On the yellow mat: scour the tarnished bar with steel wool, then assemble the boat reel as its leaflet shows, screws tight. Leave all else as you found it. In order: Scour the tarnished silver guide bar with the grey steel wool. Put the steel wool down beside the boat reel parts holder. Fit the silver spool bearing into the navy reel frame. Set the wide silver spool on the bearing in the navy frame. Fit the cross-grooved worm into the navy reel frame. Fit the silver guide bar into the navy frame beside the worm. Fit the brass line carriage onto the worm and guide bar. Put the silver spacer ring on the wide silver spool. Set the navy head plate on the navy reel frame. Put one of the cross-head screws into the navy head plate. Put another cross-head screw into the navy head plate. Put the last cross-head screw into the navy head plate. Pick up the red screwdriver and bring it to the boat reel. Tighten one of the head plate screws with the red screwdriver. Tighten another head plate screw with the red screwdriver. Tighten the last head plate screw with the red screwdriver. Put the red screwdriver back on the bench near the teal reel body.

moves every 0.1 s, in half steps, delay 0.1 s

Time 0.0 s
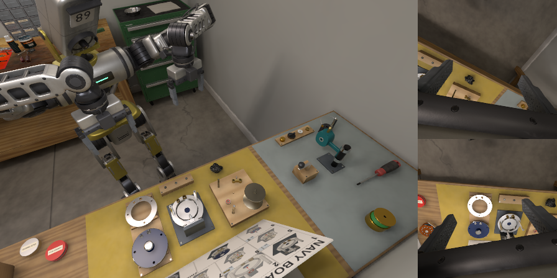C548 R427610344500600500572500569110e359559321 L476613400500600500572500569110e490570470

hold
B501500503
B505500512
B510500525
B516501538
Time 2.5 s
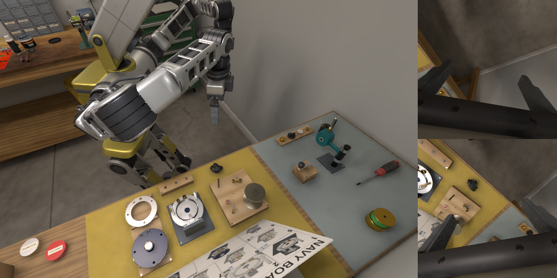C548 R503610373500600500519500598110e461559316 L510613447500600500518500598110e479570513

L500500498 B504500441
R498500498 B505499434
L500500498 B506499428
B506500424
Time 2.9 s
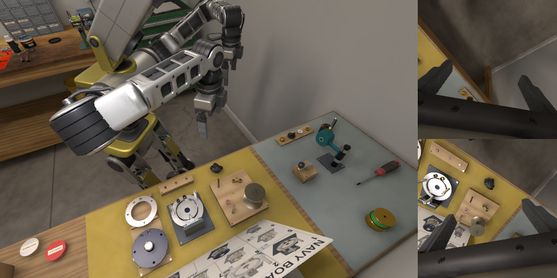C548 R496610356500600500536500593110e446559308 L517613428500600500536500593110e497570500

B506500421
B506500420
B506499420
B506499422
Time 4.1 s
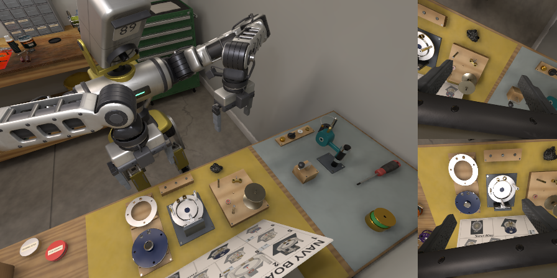C548 R458610315500600500581500559110e387559302 L514613364500600500581500559110e537570432

R502500502
L502500502
hold
hold
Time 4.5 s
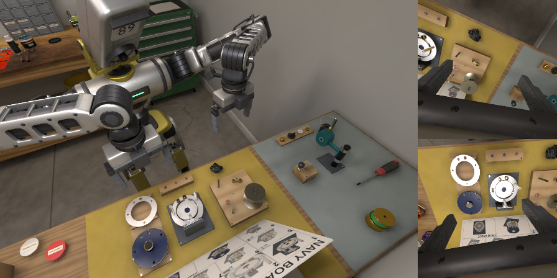C548 R457610315500600500582500558110e386559303 L514613363500600500581500558110e537570430

R498500500 L498502500500500500496
R484506500500502500500 L494518497500502500500
R468512503 L486538497500504500488
R443522504500504500500 L475566493500506500500
R425528507500508500500 L467588491500508500491
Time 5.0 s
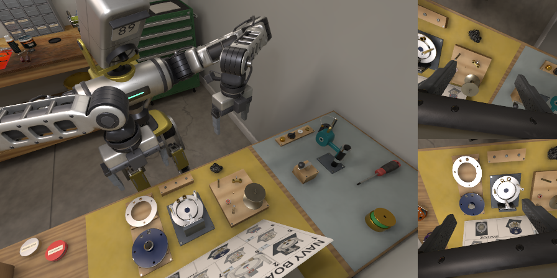C548 R453611315500600500582500557110e382560302 L512617363500600500582500557098e538571430

R415532508500508500500 L463598490500510500500e507522471
R413532507500508500500 L463600490500510500491e505522466
R413532507500508500500 L467602491500510500500e506528462
R413532505502508502500 L473604491500510500492e506534460
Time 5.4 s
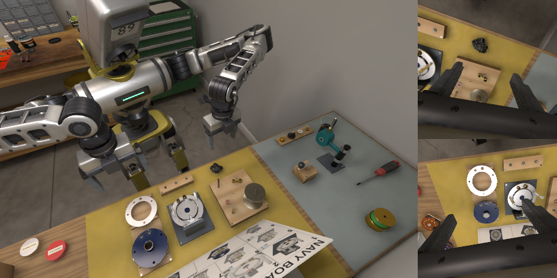C548 R436618317501600500585500552110e366564300 L505637361500600500586500551080e539576424

R413532505502508502500 L479604494500510500500e506538462
R413532507500508502500 L484598496498510500500e503542466
R415532508500508500500 L492576499e502532478
R419530508500506500500 L496552500498504500500
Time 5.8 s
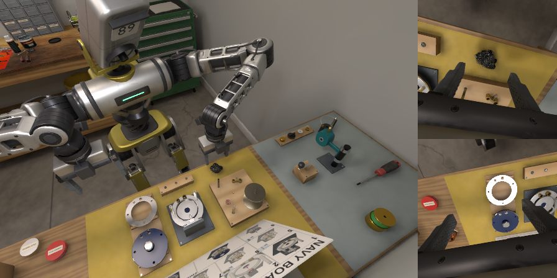C548 R418625318500600500588500547110e347573303 L500659359500600500589500545072e541584415

R435524506500504502500 L498526500500502500500
R455516504500504502500 L500508500500500500497
R478508502 L502500500500500500497
hold
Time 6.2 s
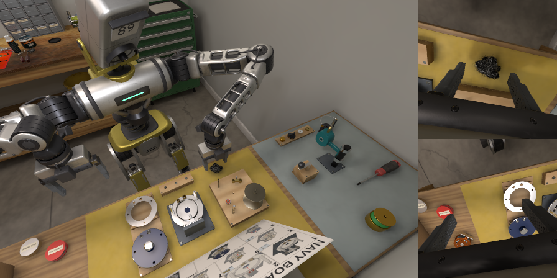C548 R404630319501600500590500544110e333583308 L499666359500600500590500543071e541587413

hold
hold
hold
hold
L502504500
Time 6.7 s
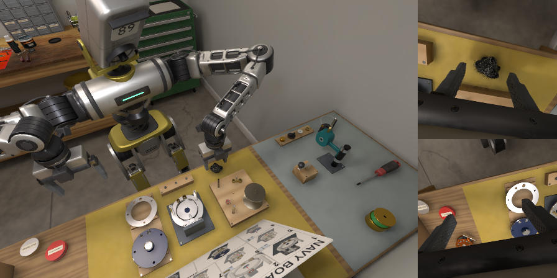C548 R403630319500600500590500543110e332584309 L499666359500600500590500543069e541587413

L502510498
L502520498
L502526500
L502526500
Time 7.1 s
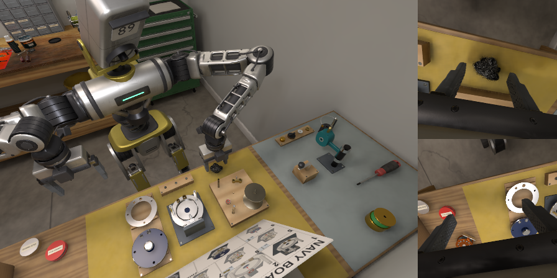C548 R403630319500600500590500543110e332584309 L500669359500600500590500543069e541588413

L502526500
L500520500
L500514500
L500508500
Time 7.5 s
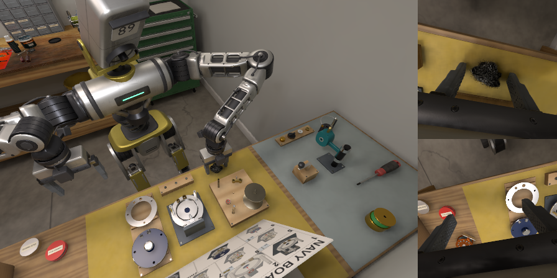C548 R403630319500600500590500543110e332584309 L500674359500600500590500543069e541591412

hold
hold
L500498500500500500460
L500498500500500500460
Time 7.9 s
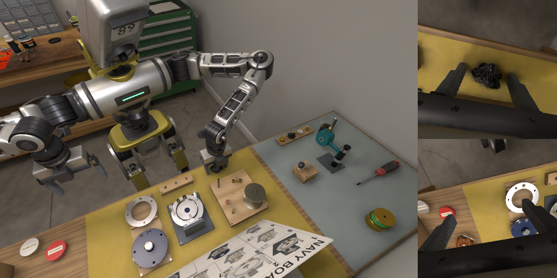C548 R403630319500600500590500543110e332584309 L500675359500600500590500543066e541592412

L500500500500500500460
L500500500500500500490
L500500500500500500493
L500500500500500500490
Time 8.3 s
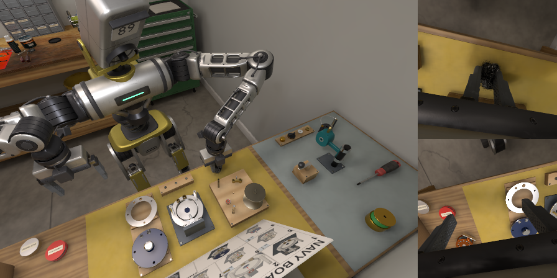C548 R403630319500600500590500543110e332584309 L500675359500600500590500543020e541592412

L500500500500500500491
L500500500500500500494
L500500500500500500494
hold
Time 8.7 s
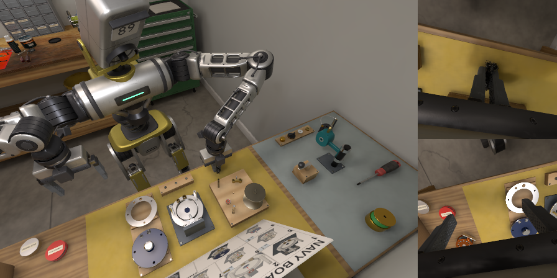C548 R403630319500600500590500543110e332584309 L500674359500600500590500543008e541592412

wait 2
L500490500
L500476500
L500454498
L501434492e497464510
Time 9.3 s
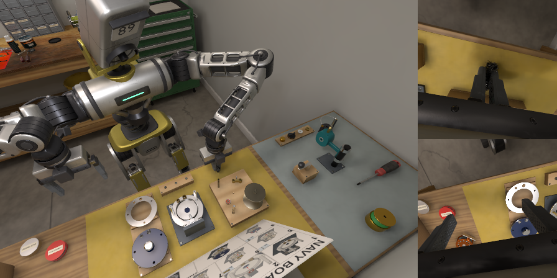C548 R403630319500600500590500543110e332584309 L500671359500600500590500543008e541591412

L504422478e494456503
L508420463
L510436441
L514458423
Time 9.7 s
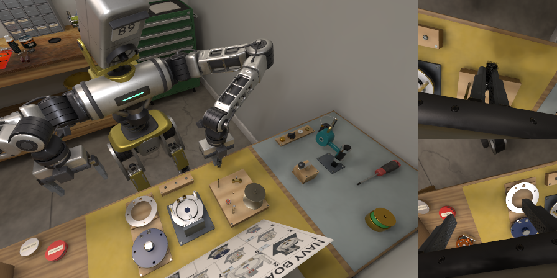C548 R403630319500600500590500543110e332584309 L501655353500600500590500543008e540583413

L517482411
L517500409
L514524421e476512437
L512542441
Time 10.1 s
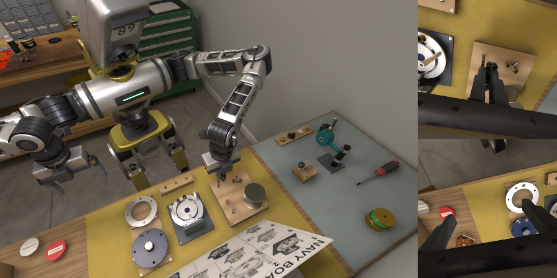C548 R403630319500600500590500543110e332584309 L504652335500600500590500543008e535582400

L507546467
L503538488
L500520498
L500508500
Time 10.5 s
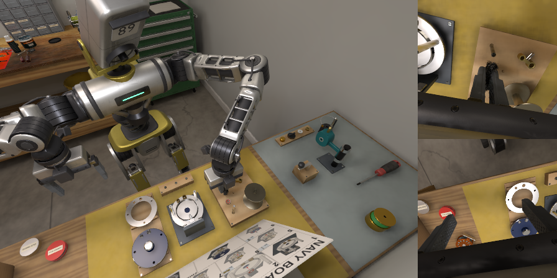C548 R403630319500600500590500543110e332584309 L506660329500600500590500543008e533586393

hold
hold
L497500506
L495502512
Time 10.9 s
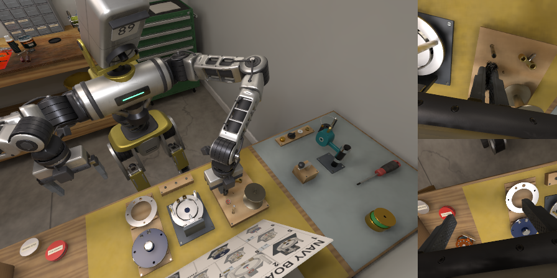C548 R403630319500600500590500543110e332584309 L505661329500600500590500543008e533587393

L492504517
L490506521
L490504517
L495504514
